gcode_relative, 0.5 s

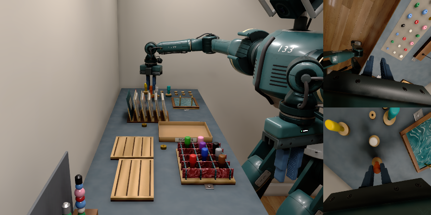R 335 -665 75, -2 -1 -100, -82 58 1, 19. L 331 363 152, 1 0 -100, 100 1 1, 20. Base. Camera 738 783 466, -29 -90 -32, -95 30 2

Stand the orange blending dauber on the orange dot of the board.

T1 G91 G1 X7.4 Y67.2 Z83.2 A0.0 B-0.2 C0.0 S12.6
